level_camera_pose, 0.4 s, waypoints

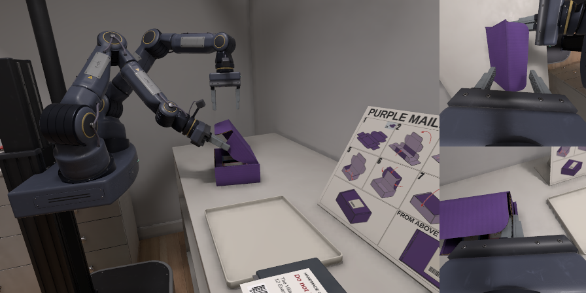R 1 248 862, 82 57 1, 0 3 -100, 2. L 13 128 976, -5 99 -15, -100 -4 7, 74. Base. Camera 387, -2 28 96, 100 8 0
R500562466582557501500503400002 L503532494495599485400496507074 B500500500

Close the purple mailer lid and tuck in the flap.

R500562466582557501500503400001 L501532500489599499401489498074
